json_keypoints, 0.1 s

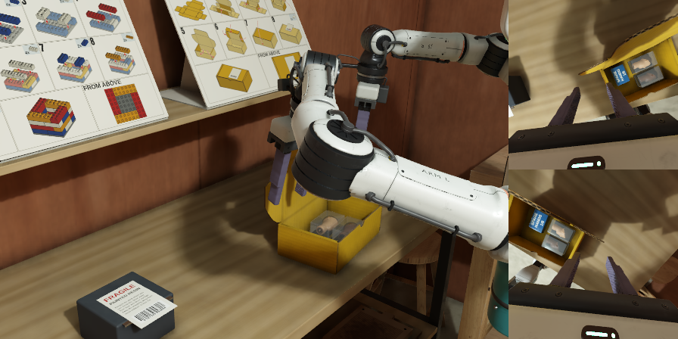R 523 -183 177, 9 3 -100, 35 -94 0, 60. L 520 136 175, 23 -5 -97, -27 -96 -1, 60. Base. Camera 6 985 618, 53 -76 -37, -82 -58 1
{"right": {"points": [512.2, -187.1, 296.1, 508.6, -146.0, 176.6, 536.8, -220.7, 176.7]}, "left": {"points": [492.7, 141.6, 291.2, 509.2, 96.9, 173.9, 531.0, 174.3, 175.1]}, "base": [0.0, 0.0, 0.000]}

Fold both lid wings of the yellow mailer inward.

{"right": {"points": [544.1, -175.3, 296.5, 533.0, -137.0, 176.5, 566.4, -209.5, 176.8]}, "left": {"points": [530.7, 143.0, 297.5, 522.9, 103.2, 177.6, 553.6, 177.6, 178.0]}, "base": [0.1, -0.1, 0.000]}
